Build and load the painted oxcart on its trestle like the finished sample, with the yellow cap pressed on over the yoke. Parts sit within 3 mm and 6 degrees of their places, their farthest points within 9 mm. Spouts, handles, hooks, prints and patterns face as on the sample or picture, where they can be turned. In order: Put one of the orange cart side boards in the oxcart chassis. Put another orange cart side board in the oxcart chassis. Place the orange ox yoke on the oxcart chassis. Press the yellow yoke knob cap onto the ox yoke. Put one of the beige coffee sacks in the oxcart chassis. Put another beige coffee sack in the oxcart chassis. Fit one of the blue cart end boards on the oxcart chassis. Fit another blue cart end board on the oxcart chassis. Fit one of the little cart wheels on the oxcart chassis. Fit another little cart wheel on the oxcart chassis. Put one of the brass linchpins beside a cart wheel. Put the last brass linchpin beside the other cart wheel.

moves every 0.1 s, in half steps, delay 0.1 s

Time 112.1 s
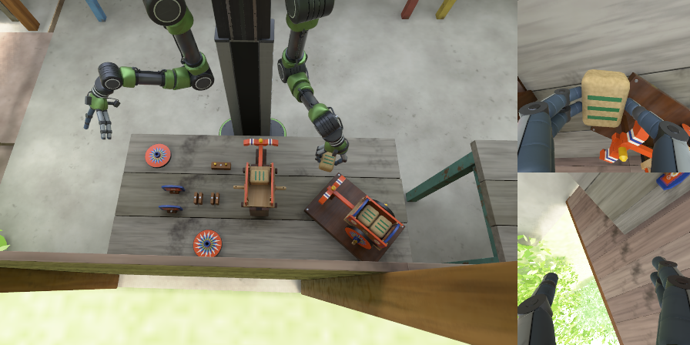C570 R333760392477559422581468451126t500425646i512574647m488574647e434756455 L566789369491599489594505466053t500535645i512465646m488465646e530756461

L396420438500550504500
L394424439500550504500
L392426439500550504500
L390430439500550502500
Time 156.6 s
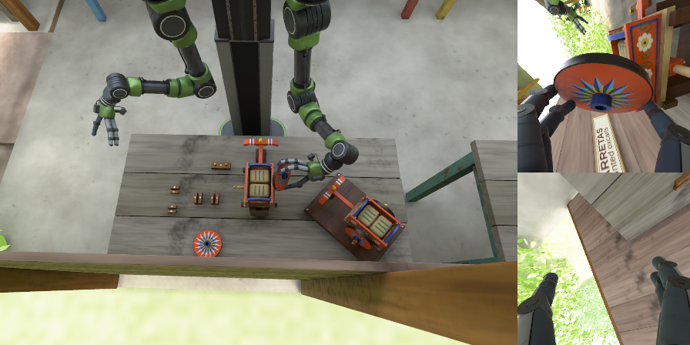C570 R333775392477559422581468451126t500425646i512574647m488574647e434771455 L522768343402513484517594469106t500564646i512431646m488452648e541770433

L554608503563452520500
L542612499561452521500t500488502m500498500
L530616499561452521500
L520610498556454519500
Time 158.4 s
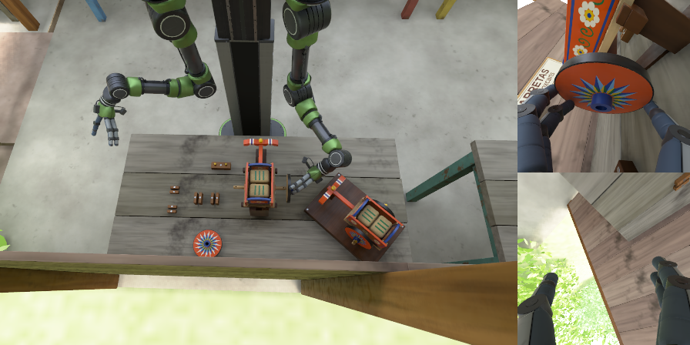C570 R333775392477559422581468451126t500425646i512574647m488574647e434771455 L529801342417514447496595532107t500565645i512431646m488451649e538771442

L484500502
L484498502
L486498502
L486498502
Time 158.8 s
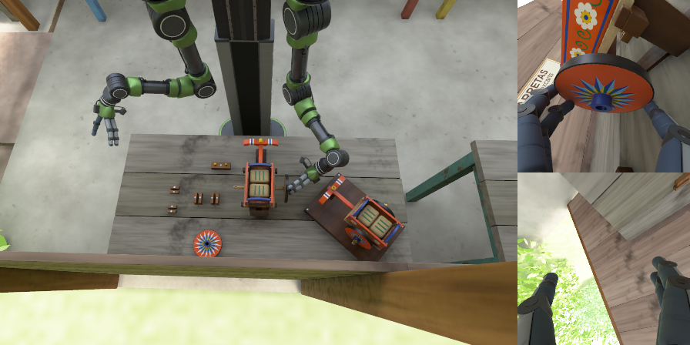C570 R333775392477559422581468451126t500425646i512574647m488574647e434771455 L527801342417514446496595532107t500565645i512431646m488451649e537771444

L484498502
L484498502
L484498502
L484498502
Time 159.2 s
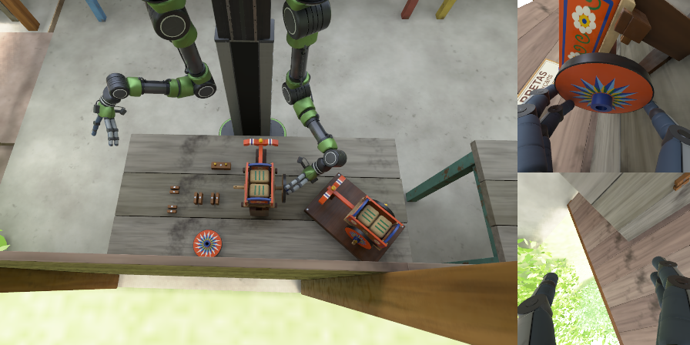C570 R333775392477559422581468451126t500425646i512574647m488574647e434771455 L524801342417514447496595532107t500565645i512431646m488451649e536771445

L484498502
L484498502
L486498502
L486498504
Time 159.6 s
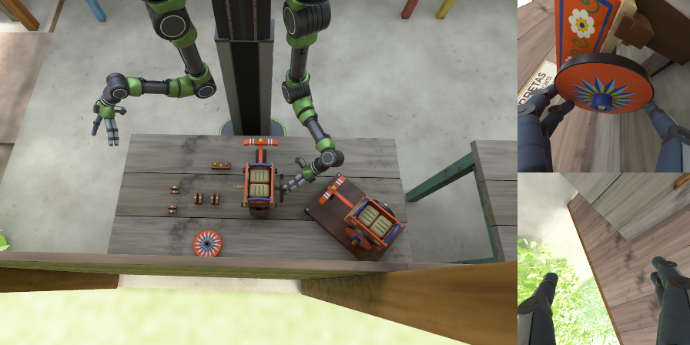C570 R333775392477559422581468451126t500425646i512574647m488574647e434771455 L522801342417514447496595532107t500565645i512431646m488451649e536771446

L486498504
L484498502
L484498502
L484500502
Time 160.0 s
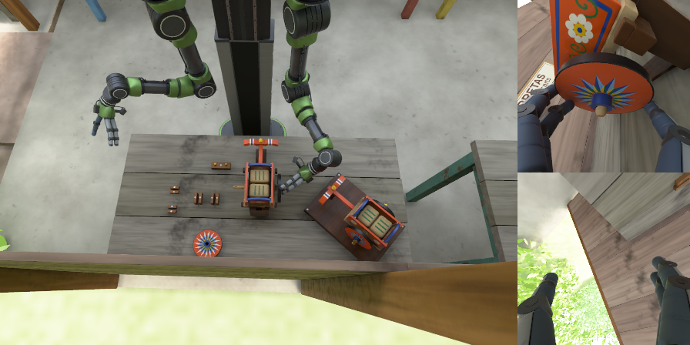C570 R333775392477559422581468451126t500425646i512574647m488574647e434771455 L519801342417514446496595532107t500565645i512431646m488451649e535771447

L486500502
hold
L494498502
hold
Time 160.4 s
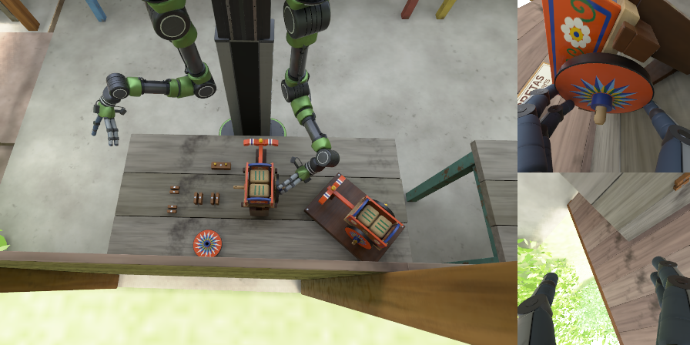C570 R333775392477559422581468451126t500425646i512574647m488574647e434771455 L517801342417514446496595532107t500565645i512431646m488451649e535771447

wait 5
L498498502
hold
hold
R512502490502494500500 Lt500488502i500520504
R525506473504488500500 Lt500495501i500509502
R549510447508478502500 Lt500501500i500499500
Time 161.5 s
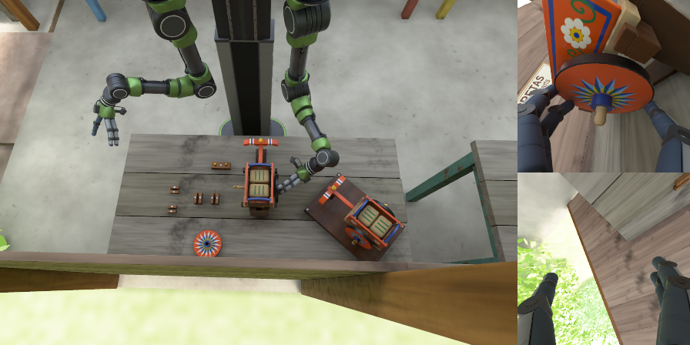C570 R334775391477559422581468452126t500425646i512574647m488574647e434771455 L517801342417514446496595532108t500565645i512431646m488451649e535771447

R570516424510468502500 Lt500502500i500498500m500498500
R586520408512462504500 Lt500502500i500497500m500496500
R596522400514458504500 L502498504t500503500i500496500m500495500
R602524400514458504500 L512496512t500508500m500481499
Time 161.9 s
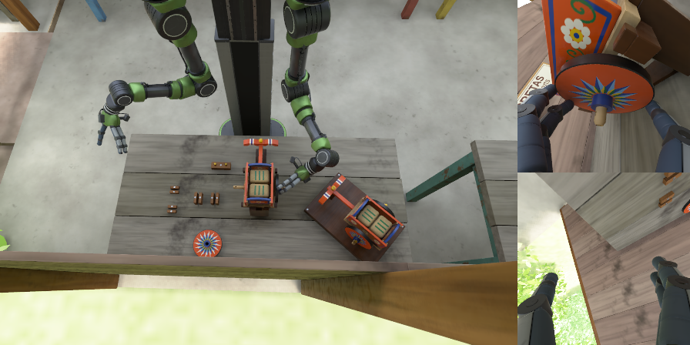C570 R343777381488563423588471463126t500425646i512574647m488574647e434771457 L517801342417514446496595532112t500568645i512429646m488449649e535771447

R606524399514458506500 L529494521t500506501i500498501m500483500
R608524401512458508500 L553488533500496496500i500500501m500486499
R608526401510458508500 L577480540498490488500m500493499
R608526401510458508500 L601470546497478478500m500496498
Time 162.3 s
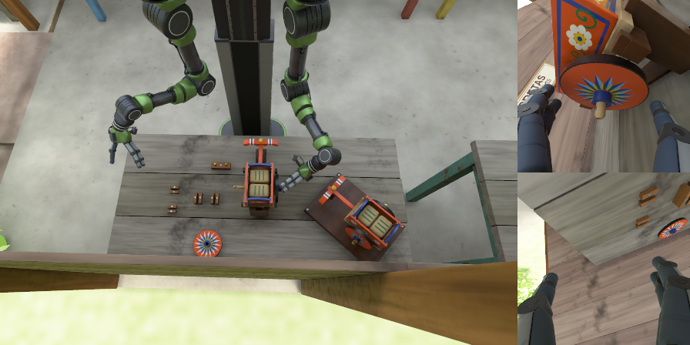C570 R360782364503569428595476482126t500425646i512574647m488574647e431771459 L521801345417515446496595532126t500575645i512425646m488430648e534771449

R608528401510460508500 L615462549495468466500
R610530403508460508500 L625458549493462458500
R608532403506462508500 L629454549493458456500
R608534403506464510500 L633454545493458454500m500499500
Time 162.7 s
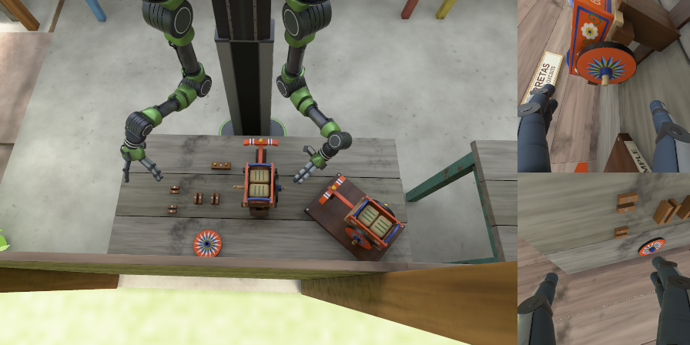C570 R378786348515574434598481502126t500425646i512574647m488574647e427771456 L538796352429526435506595530126t500575646i512426646m488427647e530771455

R608536401506466510500 L633452543493456454500
R608538401506466510500 L635452541493458454500
R608538401504468508500 L635452541495458456500
R606538401504470508500 L635450539495458456500
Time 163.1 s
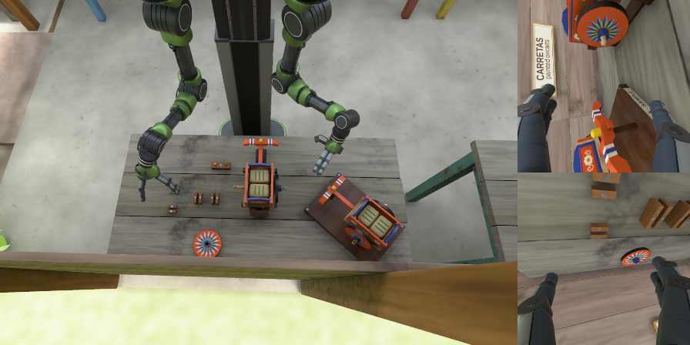C570 R395792332524577441597486521126t500425646i512574647m488574647e423771448 L560789358454538420523592530126t500575646i512426646m488426646e524770459

R604540401502472508500 L635450539493458456500
R604540399502474508500 L633450539493460458500
R604540399502476506500 L633450539493462458500
R602540398502478506500 L635450539495462460500
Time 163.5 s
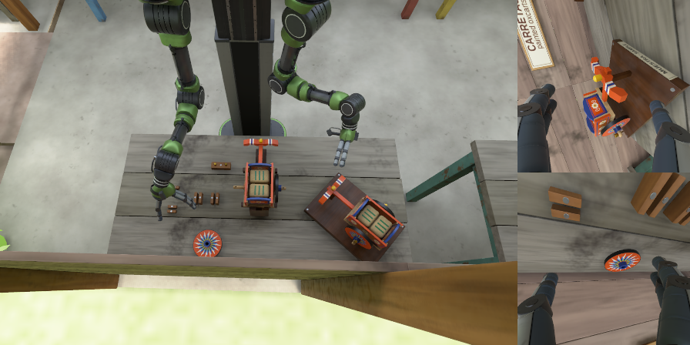C570 R412799316529580447593490536126t500425646i512574647m488574647e423770436 L582781364483543411537586534126t500575646i512426646m488426646e521770458

R602540398500478506500 L635452539495462460500
R598540400500480506500 L633452541495462460500
R594536404500484504500 L633452543493462460500
R576528422500488502500 L629454543493464460500
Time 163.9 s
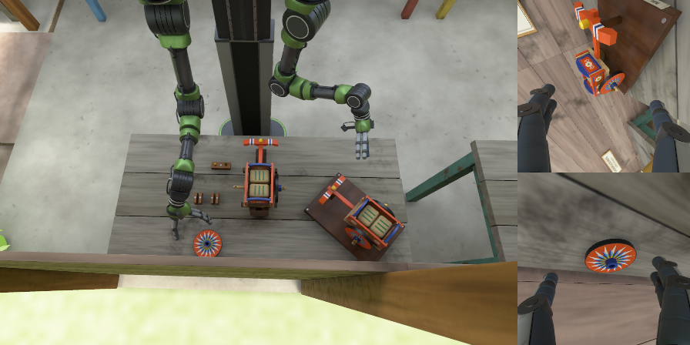C570 R429806299532581452588493547126t500425646i512574647m488574647e425766421 L604774370510541409547578541126t500575646i512426646m488426646e522770455

R557520443500492502500 L623458543495466464500
R533512467 L601466538495472470500
R516504486 L575474530497478478500
L544484519498486486500
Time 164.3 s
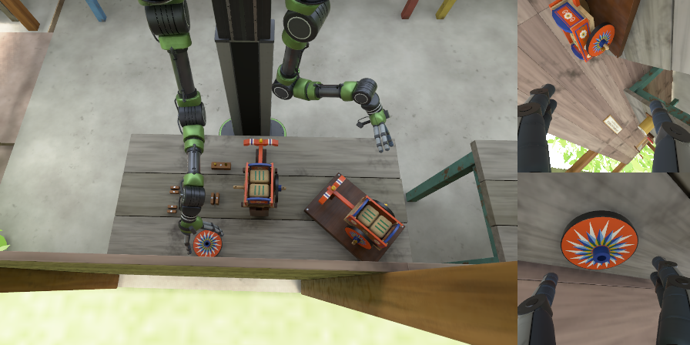C570 R439810288534582454585494552126t500425646i512574647m488574647e428761410 L625767376534534412554569548126t500575646i512426646m488426646e525771452

hold
hold
hold
hold
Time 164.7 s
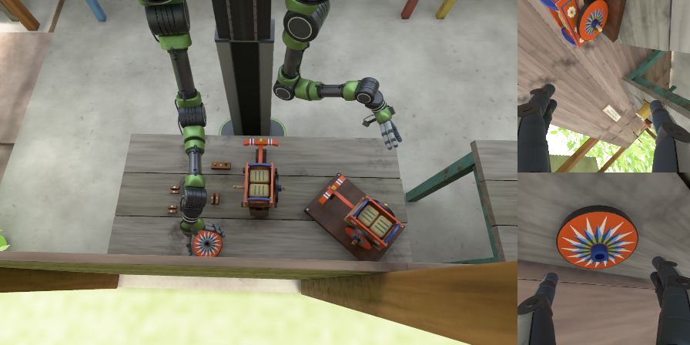C570 R440811288534582454585494552126t500425646i512574647m488574647e428761409 L630765379541531414555567551126t500575646i512426646m488426646e526771452

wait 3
R498498502
hold
hold
R496508502
R496520502
R494534502
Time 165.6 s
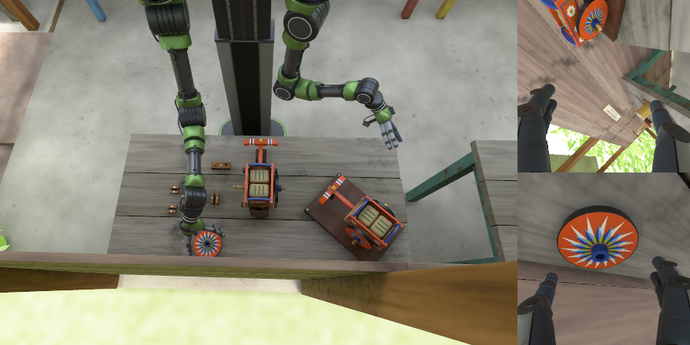C570 R440811288534582454585494552126t500425646i512574647m488574647e428761409 L630765379541531414555566551126t500575646i512426646m488426646e526771452

R496540500
R496540500
R498534502
R500522502
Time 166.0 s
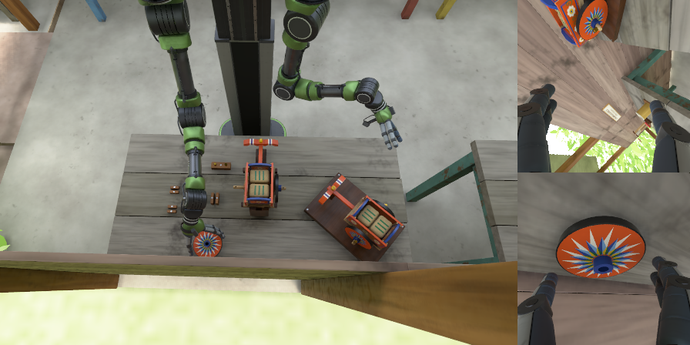C570 R439817288534582454585494552126t500425646i512574647m488574647e428761408 L630765379541531414555566551126t500575646i512426646m488426646e526771452

hold
R500502502
hold
hold
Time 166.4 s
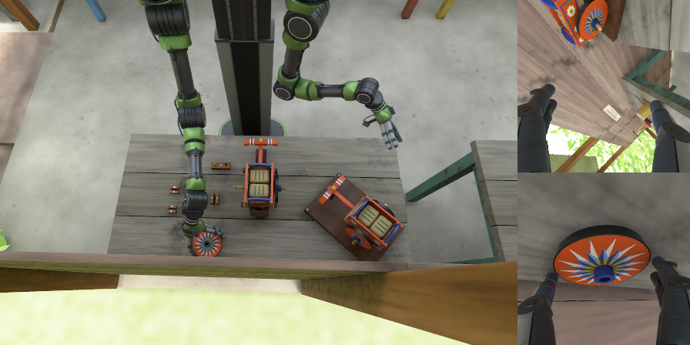C570 R439820288534582454585494552126t500425646i512574647m488574647e428761408 L630765379541531414555566551126t500575646i512426646m488426646e526771452

R498502502t500508500i500491500m500492500
R500504502498500500500t500512500i500488500m500488500
R500504502i500489500m500489500
R500502502t500502501i500499501m500501500
Rt500506503i500492503m500499501
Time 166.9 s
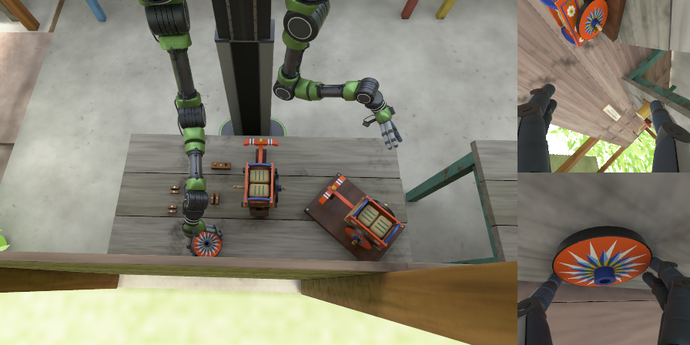C570 R439821288534582453585495552116t500432645i512568645m488562647e428761408 L630765379541531414555566551126t500575646i512426646m488426646e526771452

Rt500513505i500486505m500494503
Rt500516504i500484504m500490503
Rt500516502i500482503m500490501
Rt500514502
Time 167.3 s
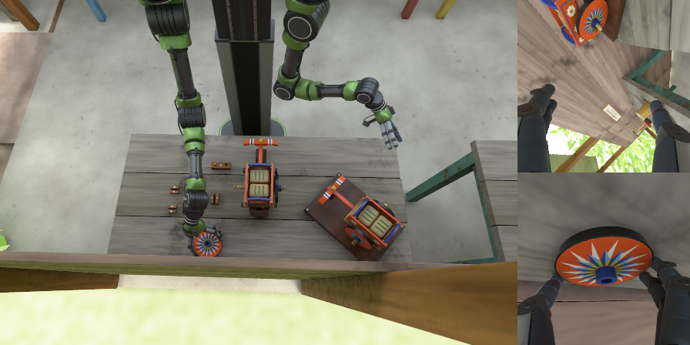C570 R439820288534582453585495552111t500435647i512569646m488557650e428761408 L630765379541531414555566551126t500575646i512426646m488426646e526771452

R500498502i500479504m500496500
R498486502i500478504
R498470502502500498500m500498501
R498452510508508486500
R500438520517518472500m500498500
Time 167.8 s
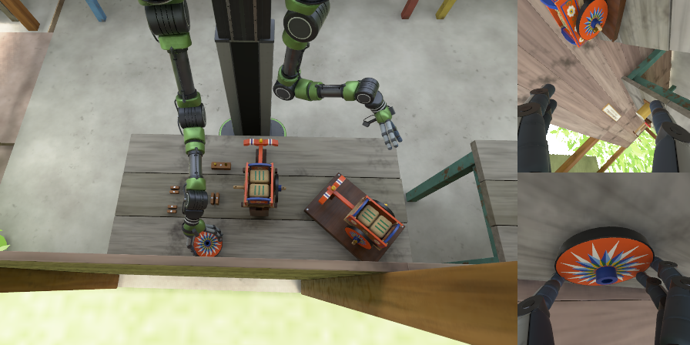C570 R439819288534582454585494552109t500436647i512570646m488554649e428761408 L630765379541531414555566551126t500575646i512426646m488426646e526771452

R503434540525526457500
R507434556531532449500
R510438576535534445500
R512438588535536443500
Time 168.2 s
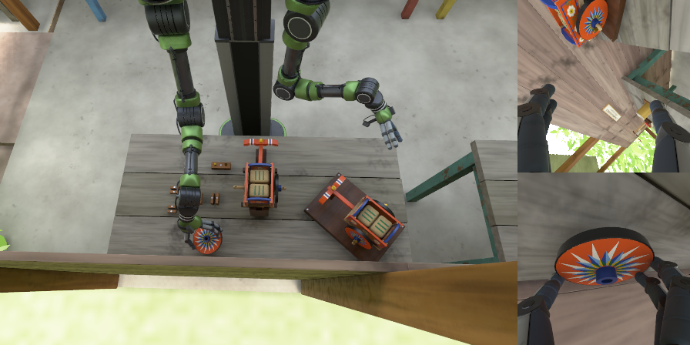C570 R440810293544579458588472539108t500436647i512570646m488552649e427761410 L630765379541531414555566551126t500575646i512426646m488426646e526771452

R512442596537536443500
R512446602537536441500
R512450602537534441500
R512454602535534441500
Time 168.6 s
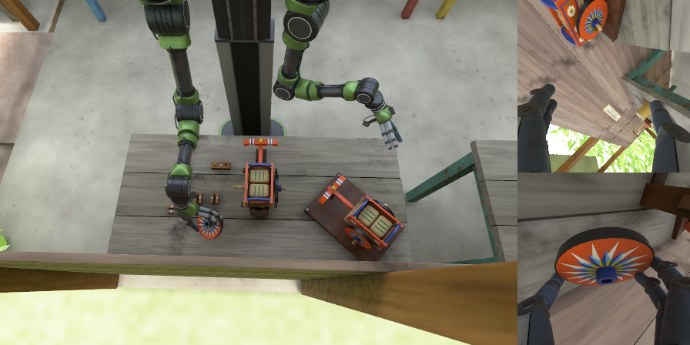C570 R442800307559571462580441513108t500436647i512570646m488552649e424764416 L630765379541531414555566551126t500575646i512426646m488426646e526771452

R512462598537536441500
R514470594537536441500
R518482590537536441500
R522492583537536443500
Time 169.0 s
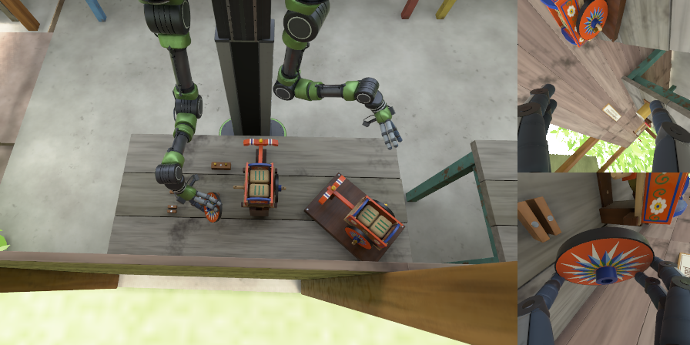C570 R445794322572557461556419486108t500436647i512570646m488552649e422768425 L630765379541531414555566551126t500575646i512426646m488426646e526771452

R530508579535534443500
R538522575535534443500
R550538571535534443500
R556548565533532447500t500513502i500477504m500501500
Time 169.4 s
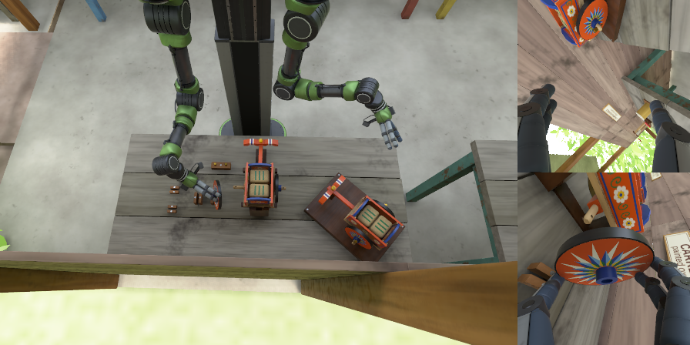C570 R449794335579541455524411461108t500436647i512569646m488552649e422770437 L630765379541531414555566551126t500575646i512426646m488426646e526771452

R557544549525524459500
R549530533515516476500
R532514517508508488500
hold
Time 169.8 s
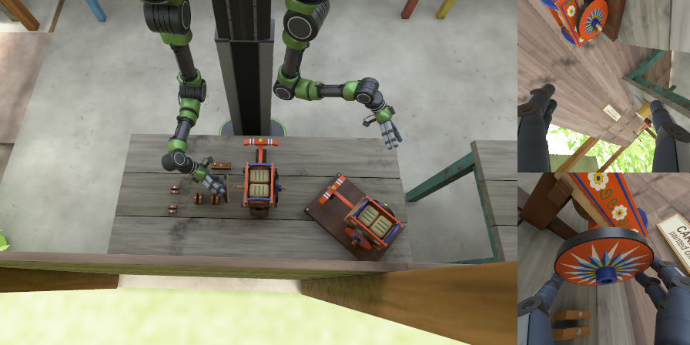C570 R458800343581529448495416446109t500435647i512569646m488553649e424771448 L630765379541531414555566551126t500575646i512426646m488426646e526771452

R506500504
hold
hold
hold
R502500504
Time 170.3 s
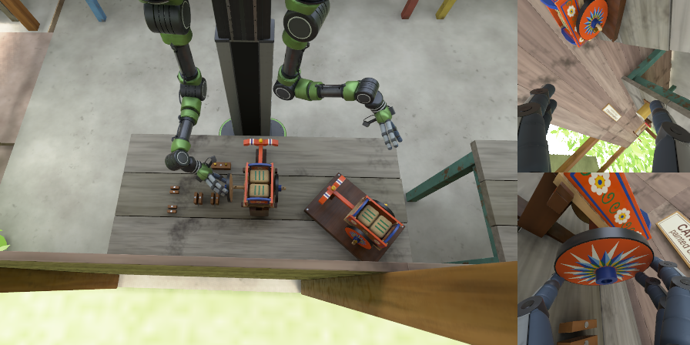C570 R460801344580528448493417445109t500435647i512569646m488553649e424771449 L630765379541531414555566551126t500575646i512426646m488426646e526771452

R504500504500502502500
R506502506500506502500
R510500508500506504500
R512500508500506502500
